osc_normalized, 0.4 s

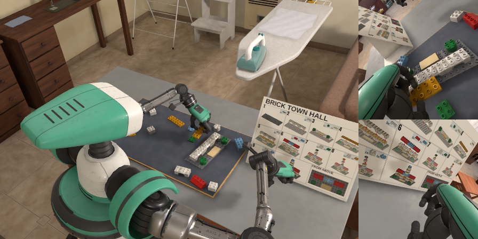R 558 -289 102, 0 0 -100, 98 -22 0, 19, tips 17 23 106, 17 70 108, 6 43 74, -10 40 66, -21 39 60. L 584 156 62, -1 0 -100, -25 97 0, 16, tips 18 -25 107, 17 -67 108, 6 -45 63, -10 -43 56, -22 -42 51. Base. Camera -217 -744 1148, 46 61 -64, 75 -65 -8

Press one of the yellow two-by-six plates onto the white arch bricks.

[0.000, 0.000, 0.000, 0.000, 0.000, 0.000, 0.61, 0.000, 0.000, 0.000, 0.000, 0.000, 0.000, 0.000, 0.000, 0.000, 0.000, 0.000, 0.000, 0.000, 0.000, 0.000, 0.096, -0.247, -0.065, -0.002, 0.003, -0.141, 0.99, 0.000, 0.000, 0.000, 0.000, 0.000, 0.000, 0.000, 0.000, 0.000, 0.000, 0.000, 0.000, 0.000, 0.000, 0.000, 0.000, 0.000, 0.000]
